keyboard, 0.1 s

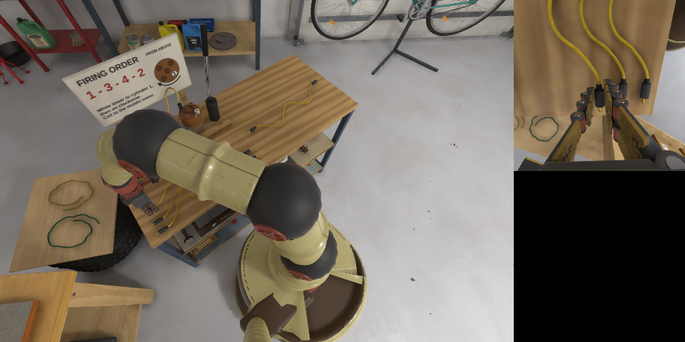R -422 907 321, -3 100 -2, 64 0 -77, 15. Base. Camera 959, 0 88 48, 100 -1 0

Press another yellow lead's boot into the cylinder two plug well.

> r2 w2 x15
